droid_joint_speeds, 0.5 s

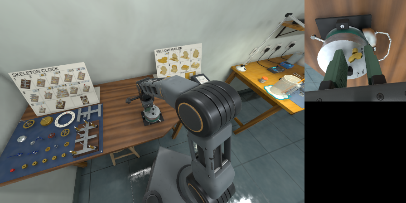R joints -48 23 103 0 53 98, 361 335 99, 0 1 -100, 76 65 1, 29. Torso joints 472. Base. Head 17 52. Camera 12 189 643, 59 18 -79, 29 -96 0

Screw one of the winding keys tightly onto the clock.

[0.00, 0.00, 0.00, 0.01, 0.00, -2.25, 0.69, 0.000, 0.000, 0.000, 0.000, 0.00, 0.00]
